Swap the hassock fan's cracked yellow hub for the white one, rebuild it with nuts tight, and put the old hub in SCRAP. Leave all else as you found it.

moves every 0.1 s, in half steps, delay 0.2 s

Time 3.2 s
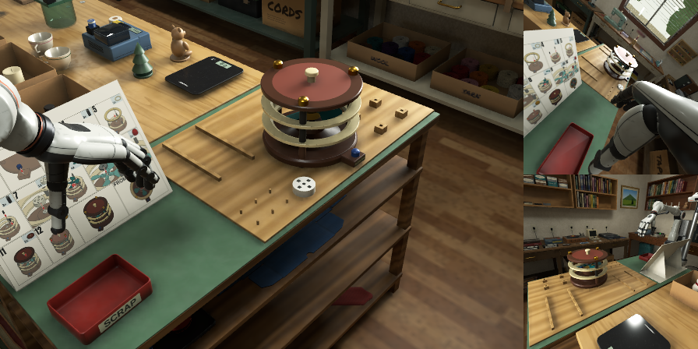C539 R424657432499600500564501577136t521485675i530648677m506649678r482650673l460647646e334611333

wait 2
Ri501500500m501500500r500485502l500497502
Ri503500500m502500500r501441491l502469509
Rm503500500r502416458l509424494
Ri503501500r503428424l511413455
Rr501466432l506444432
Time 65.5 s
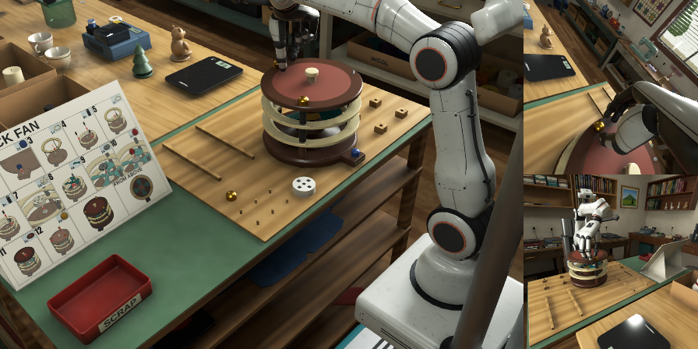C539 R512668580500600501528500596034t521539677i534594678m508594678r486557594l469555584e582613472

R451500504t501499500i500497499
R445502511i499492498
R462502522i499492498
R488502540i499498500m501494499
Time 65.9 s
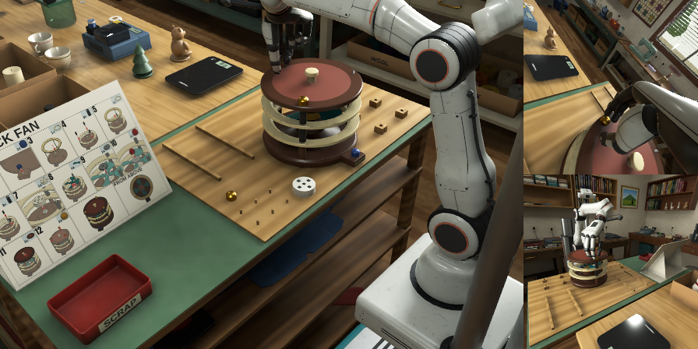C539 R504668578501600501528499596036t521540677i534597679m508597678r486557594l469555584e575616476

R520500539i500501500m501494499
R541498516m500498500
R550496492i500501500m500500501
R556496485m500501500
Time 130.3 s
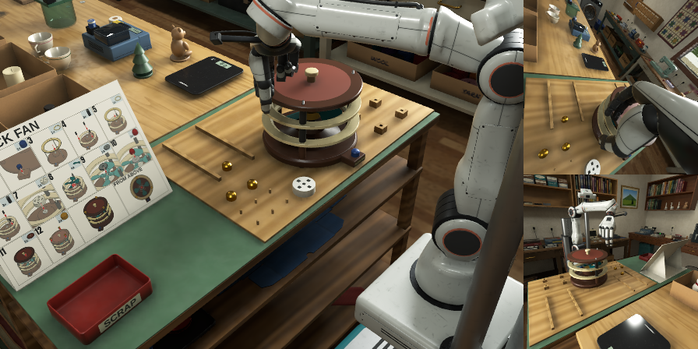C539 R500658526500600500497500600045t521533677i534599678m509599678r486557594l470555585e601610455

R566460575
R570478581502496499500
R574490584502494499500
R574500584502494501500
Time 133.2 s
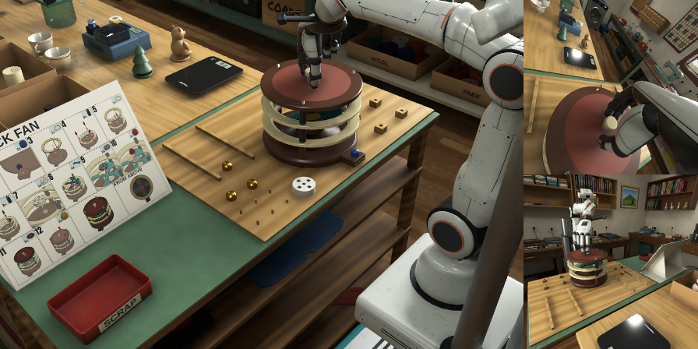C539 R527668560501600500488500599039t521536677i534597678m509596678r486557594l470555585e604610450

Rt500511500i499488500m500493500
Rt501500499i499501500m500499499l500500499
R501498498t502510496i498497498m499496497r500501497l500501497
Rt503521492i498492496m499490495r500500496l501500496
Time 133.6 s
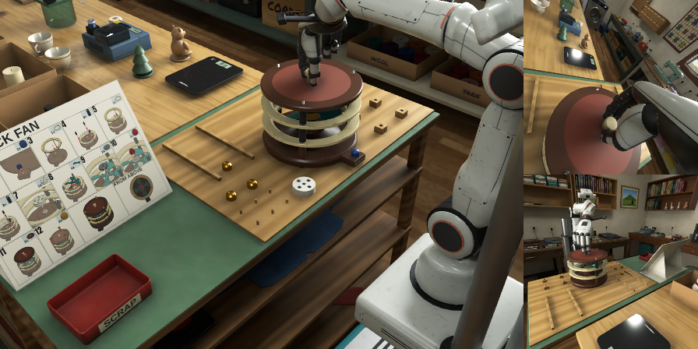C539 R527668560501600500488500599021t521546677i534588679m509588679r486557594l470555585e604610450

Rt503525491i498488496m499488494r500500496l501501496
Rt502525492i498486496m500486495r500500496l501501496
Rt502524492r500500496l501501496
Rr500500496
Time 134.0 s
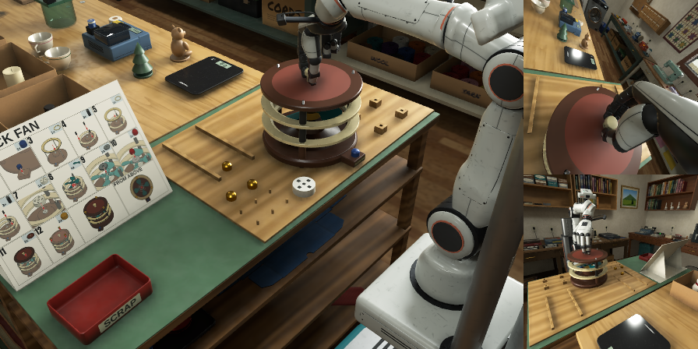C539 R527669560501600500488500599017t522549675i533588677m509586677r486557589l470556580e604610450

Rr499501496l500501497
Rr499501496l500501497
hold
Rr500501497l500501497
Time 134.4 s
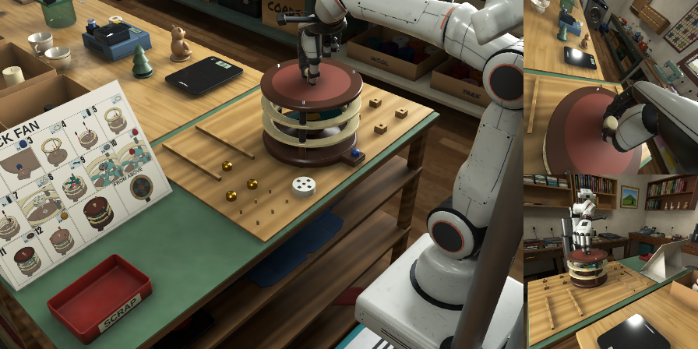C539 R527669560501600500488500599017t522549675i533587677m509586678r486558584l470558576e604610450

R501494498
hold
Rt501524492r499502498l500501499
hold
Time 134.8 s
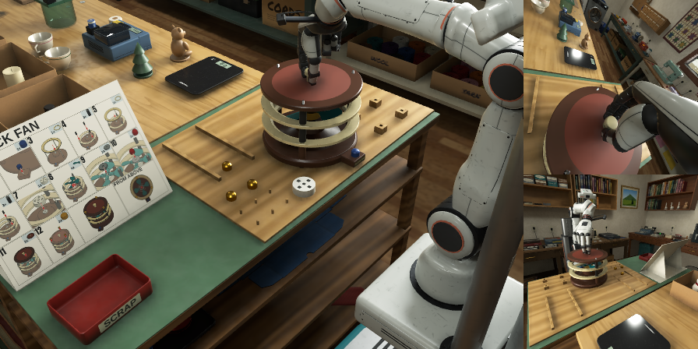C539 R527668560501600500489500599017t522549675i533587677m509586678r486559580l469559573e604610450

hold
R502486499
R502478499
R502472499
R500470500
R500468500
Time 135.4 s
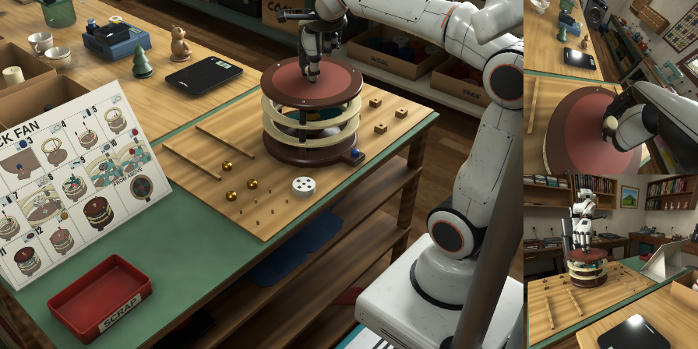C539 R527666560500600500489500599017t522549676i533587677m509586678r485560580l469560572e604610450

R501462502
R501454517
R501448540
R500464565
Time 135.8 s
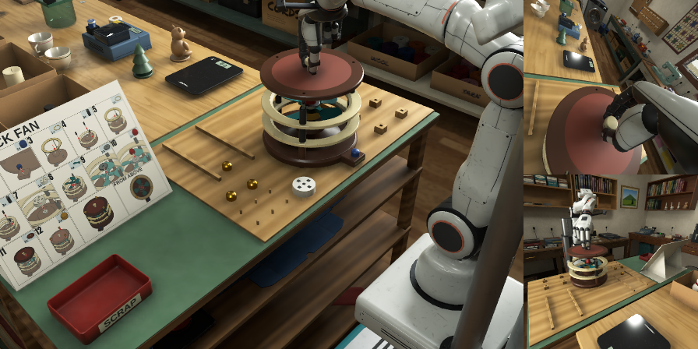C539 R527658560500600500489500599017t521549676i533587677m509586678r485560580l469560572e602610452

R498480585
R499494591
R499496591t500524492r500501499
R500496592
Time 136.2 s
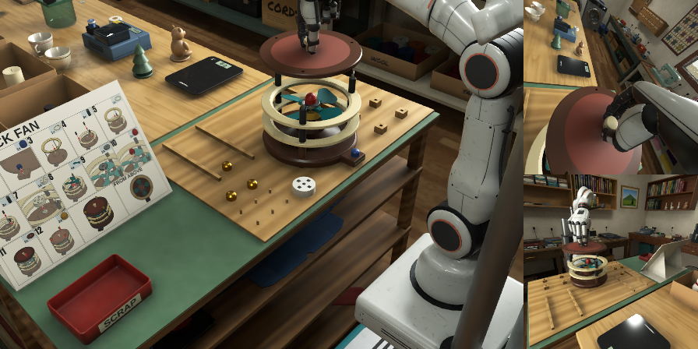C539 R526652576501600499488501599017t521549676i533587677m509586678r485560580l469560572e593611464

R502496592
R507496592
R511496591
R518496590
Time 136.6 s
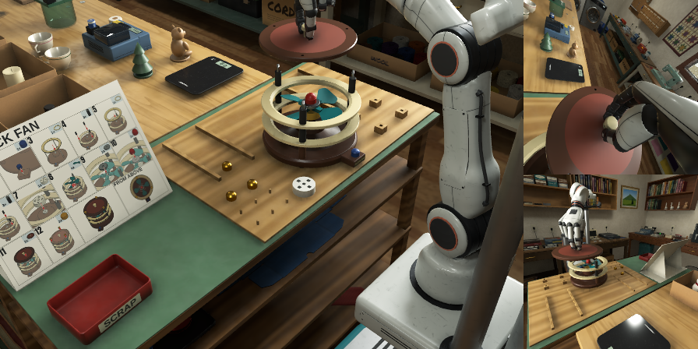C539 R526652596501600498488502599017t520548676i533586677m509586678r486561579l469560572e585615481

R524496590
R529506586
R532522576
R527548558
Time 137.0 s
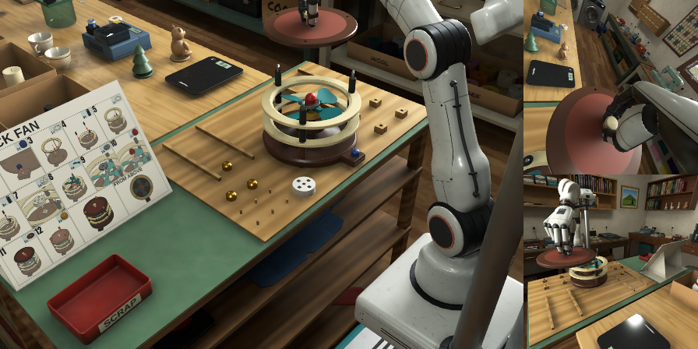C539 R530653617501600499488501599017t520548676i533586677m509586678r486561579l469560572e580623498

R519570541t503524491r500501500
R510582522
R505584510504500501500
R501588502
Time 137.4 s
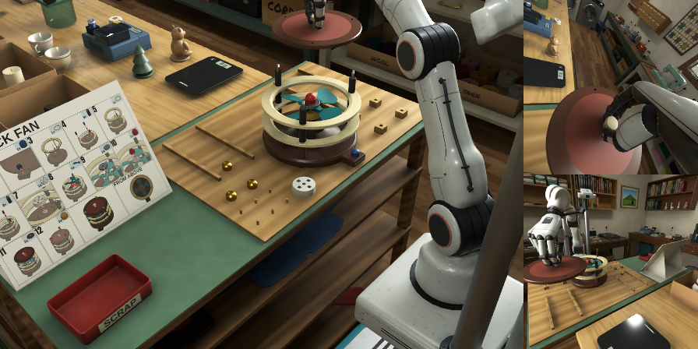C539 R535666629501600499488501599016t520549675i533586677m509586678r486561579l469560572e581626503

R501588498
R499590496
R499588496
R499576496
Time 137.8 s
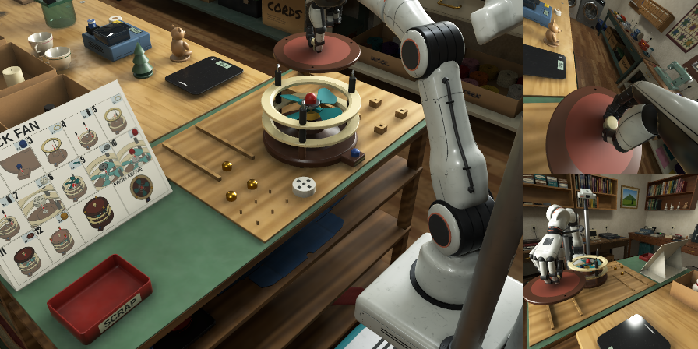C539 R536686630500600499488501599016t520549675i533586677m509586678r486561579l469560572e582624501

R499564496
R499542496
R501524496
R501508496
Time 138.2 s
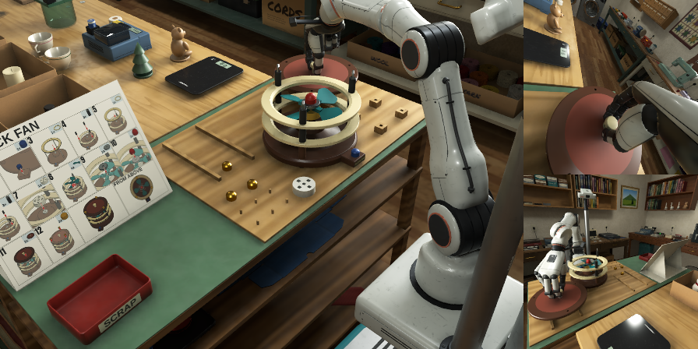C539 R535703630500600500488500599016t520549675i533586677m509586678r486561579l469560572e581625502

R501502498
R501498498
hold
hold
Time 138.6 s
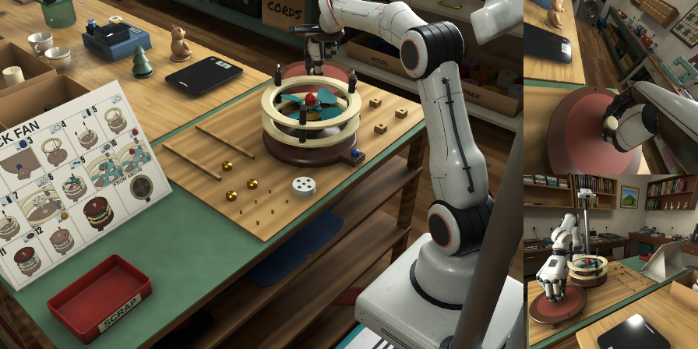C539 R535706630500600500488500599016t520549675i533586677m509586678r486561579l469560572e581625502

hold
hold
hold
R501496496
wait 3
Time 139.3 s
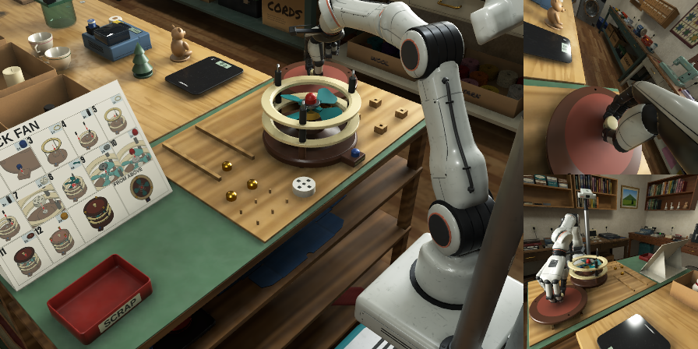C539 R536706629500600500488500599016t520549675i533586677m509586678r486561579l469560572e581625501

R501496498
R501500498
R501504498
R501506498
R501504498
R501504498
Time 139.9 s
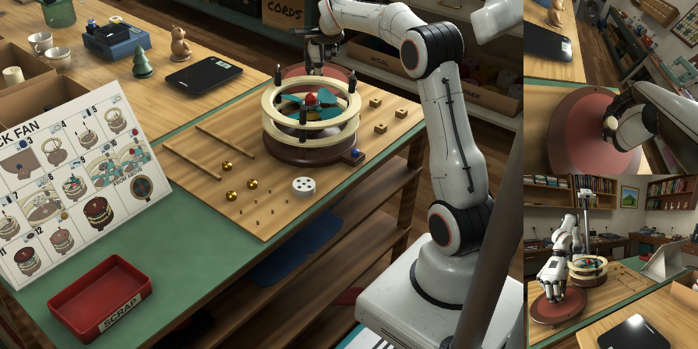C539 R536708629500600500488500599016t520549675i533586677m509586678r486561579l469560572e581625502

R501504498
R501504498
R501502498
R501496498t503523492m499487494
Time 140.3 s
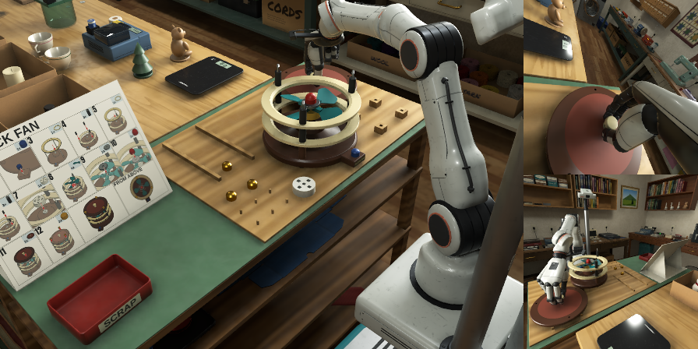C539 R535709629500600500488500599016t520549675i533586677m509586678r486561579l469560572e581625502

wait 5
R501498498t502514496i499493498m499492497
Rt500502500i500499500m500499500
Rt500499500i500501500m500501500
Rt500499500i500501500m500502500
Rt500498500i500502500m500502500
Rt500497500i500502500m500503500
Rt501491500i500508500m501509500r500498503l501498503
Rt501484501i500514500m501515500r500496505l500498504
Rt502483501i500513500m501514500r500497509l501497508
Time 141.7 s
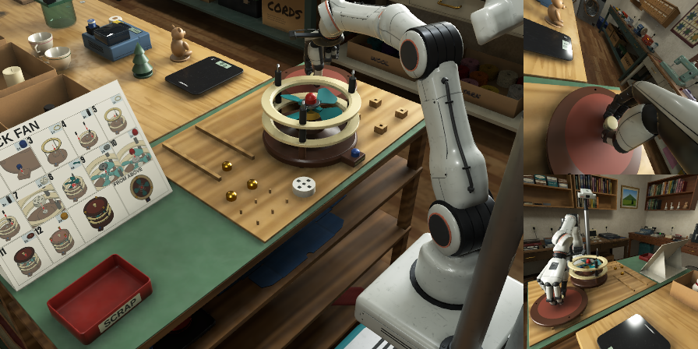C539 R535709629500600500488500599023t520546676i534590678m508589678r486561580l469560572e581625502

Rt501486501i500506500m500506500r500499506l500499505
Rt501491500i500499500m500499500r500500504
Rr500500503l501500502
Rr500500503l501500502
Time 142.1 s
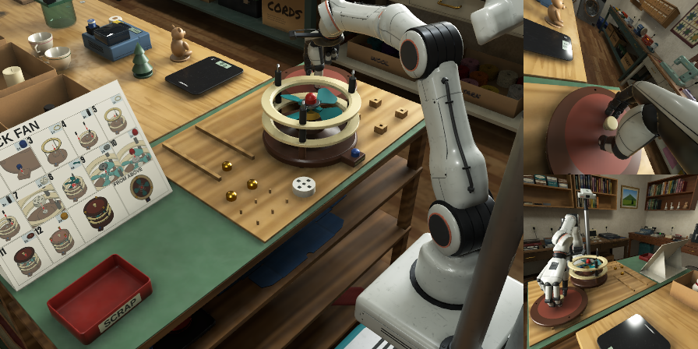C539 R535709629500600500488500599053t522529676i534603678m509603678r486558588l469557580e581625502

R501498498t500497500i500501500r500499505l501499505
Rt501513499i499495499m499494498r500500501l501499502
Rt501525496i499490498m499489497r500501497l501500498
Rt502532493i499486497m499487495r500500496
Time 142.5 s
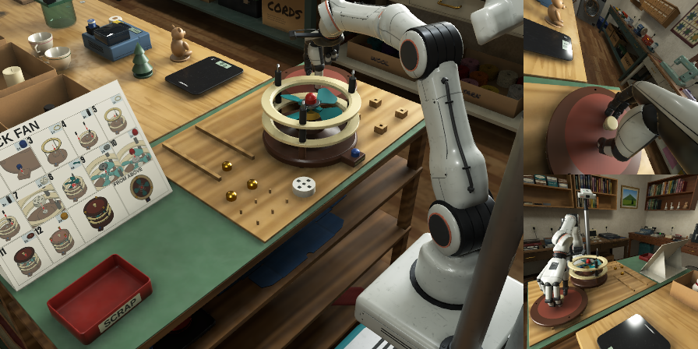C539 R535709629500600500488500599054t522525676i534601678m509601678r486557592l470556583e581625502

Rt499496501i501504501m500505501r500500503l500500502
Rt499485504i501509502m501510503r500500503l500500503
Rt498480505i501512503m501511504r500500503
R501486498t499493501i500505501m500504501r500500501l500500501
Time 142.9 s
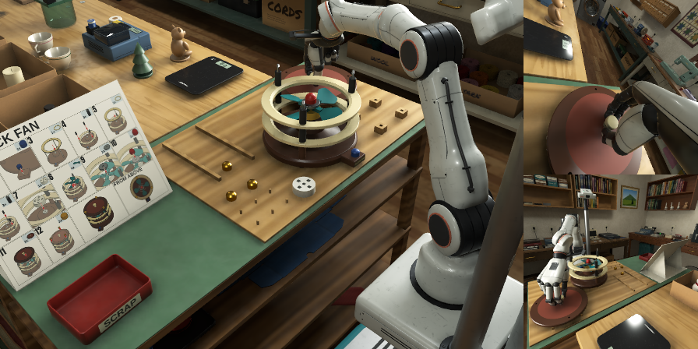C539 R535710629500600500488500599030t522543674i533594677m508595676r486557592l470556583e581625502

R501464498i500501500m500500499
R502440494500502500500t500506499i500495499m500495499
R502428486500508500500t501510499m500496499l501500499
R499420475500514500500t500501500i500499500m500500501l501500500
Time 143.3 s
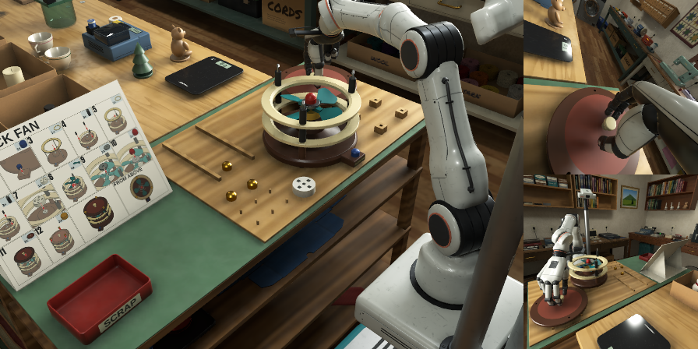C539 R535704629500600500489500599049t521531676i534601678m509601678r486557593l469556584e582624501

R497410462500524500500t501500500i499500500m500499500
R494400448500532500500t501509498i499494499m500494499r500500498l500500498
R496402436498534499500t500499500i500500501m500499500r500500501l500499500
R494410427498536499500t500510498i500495499m500495498r500500498l500500499
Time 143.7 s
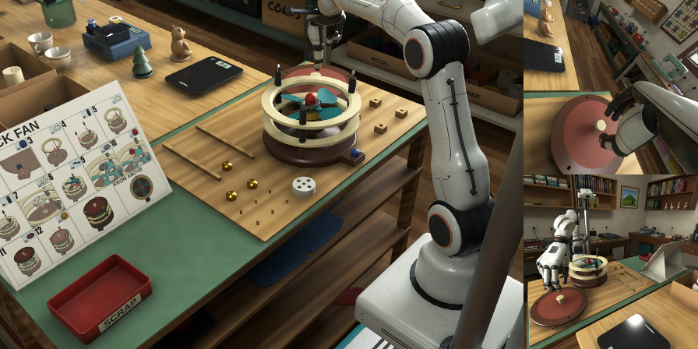C539 R535686623499600501503499600042t522535676i533599678m509599678r486557593l470556584e582620493

R493428415499536498500t499495502i501502501m500502501r500500501l500500502
R491444402497538497500l500500501
R490462391496540499500
R490478391496540499500t500498500
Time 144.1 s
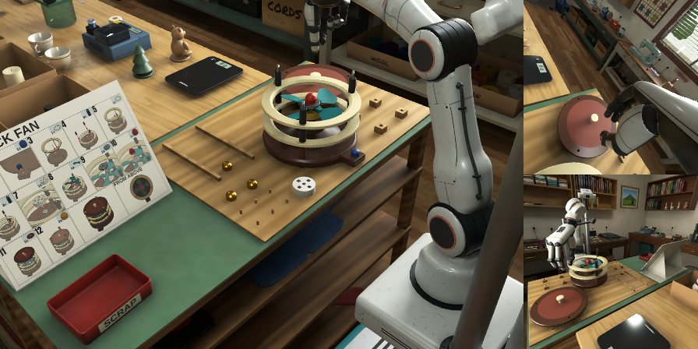C539 R534668606499600502530499595034t522540676i534595678m509595677r486557593l470556584e582616482

R491490387497538497500
R492496385495538496500
R492502385494542498500
R489506393494540498500
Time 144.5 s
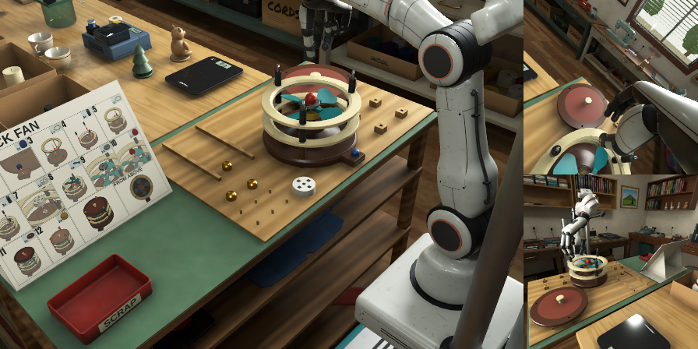C539 R531664583499600503557498582039t521537677i534597678m509597678r486557593l470555585e585613472

R492510412494528498500
R496512436494516498500
R498510462494508498500
R501510484494504498500
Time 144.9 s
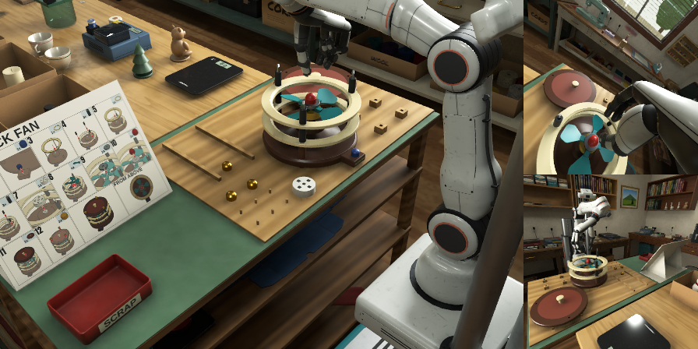C539 R529665561499600502576499565039t521537677i534597678m509597678r486557593l470555585e586612466

R500508494
R501504498
hold
R502500499
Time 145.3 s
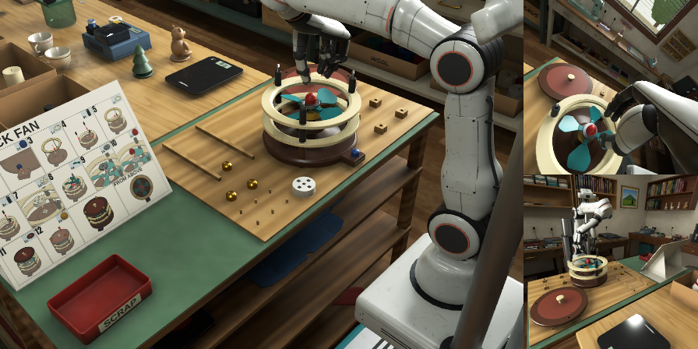C539 R529667558500600501578500563039t521537677i534597678m509597678r486557593l470555585e586612467

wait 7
R502500501
hold
hold
hold
R496512505
R490526512
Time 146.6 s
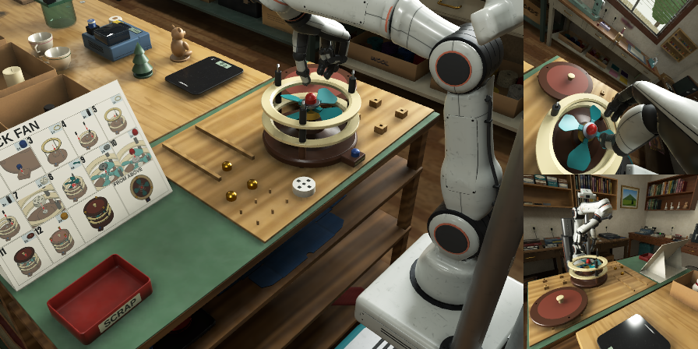C539 R529667558500600500578500563039t521537677i534597678m509597678r486557593l470555585e586612467

R488538513500502500500
R488542511
R494544507
R499538502
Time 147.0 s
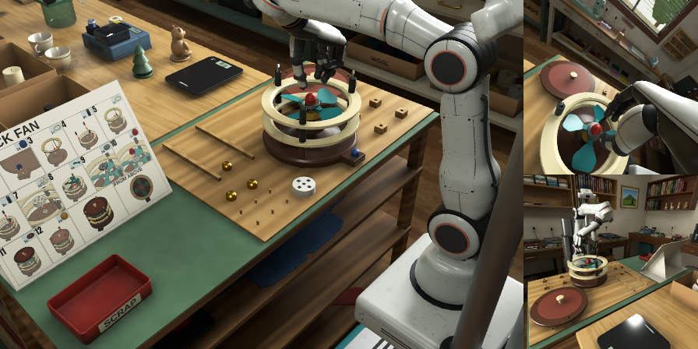C539 R527674560500600500578500562039t521537677i534597678m509597678r486557593l470555585e583613469

R501532498
R502524499
R502514501
R502506501
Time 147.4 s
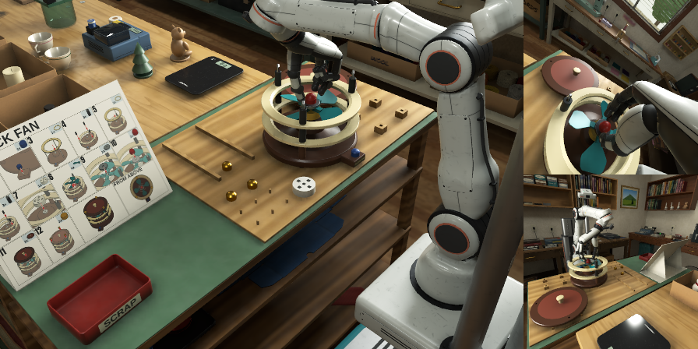C539 R526682561500600500578500562039t521537677i534597678m509597678r486557593l470555585e582613470

hold
hold
Rt500503500i500496500m500497500
Rt500508500i500490500m500491500
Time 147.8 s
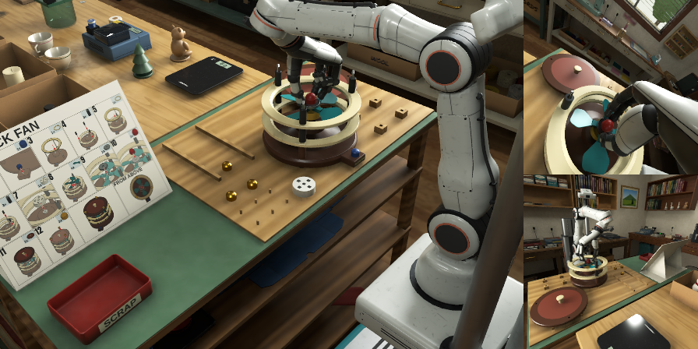C539 R526683561500600500578500562039t521537677i534597678m509597678r486557593l470555585e582613470

R501500498t500512500i500486500m500488500
Rt500511500i500487500m500488500
Rt500503500i499497499m500498499
R501500498t501510496i498493497m499494496r500500499l501500499
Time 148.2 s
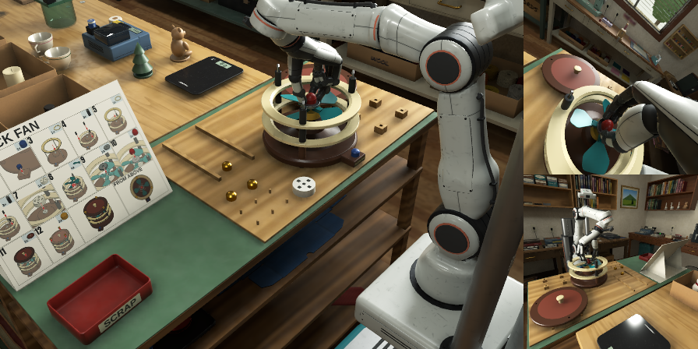C539 R526683561500600500578500562021t521545677i535586679m509589679r486557593l470555585e582613470

Rt503528488i496485493m499486492r500500496l501500496
Rt505543480i496476490m499477489
R501498498t505543480r500500496l501501496
Ri495476490m499476489r500500496l501501496
